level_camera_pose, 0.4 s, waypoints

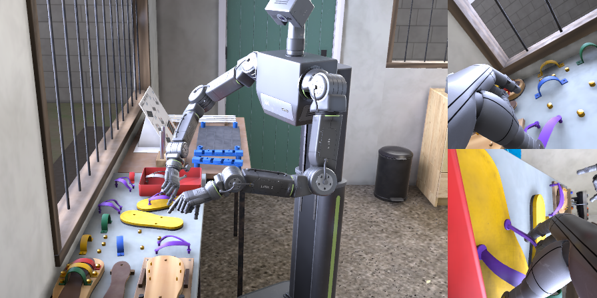R -216 864 1855, -51 83 -23, 41 0 -91, 56, tips 12 -8 104, 13 86 104, 6 37 57, -8 34 51, -19 34 46. L -123 774 1546, -40 91 8, 88 37 30, 56, tips 13 7 104, 13 -86 105, 5 -37 62, -8 -34 55, -18 -33 50. Base. Camera 894, 0 34 94, 100 -1 0
R446716714449583477541500409056t500500500i500500500m500500500r500500500l500500500 L469694636460591508588537530056t500500500i500500500m500500500r500500500l500500500 B500500500

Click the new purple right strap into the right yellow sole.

R446715714449583477541500409055t501500500i500500501m499500507r500500504l501499503 L461697631486599496550510586056r500500501
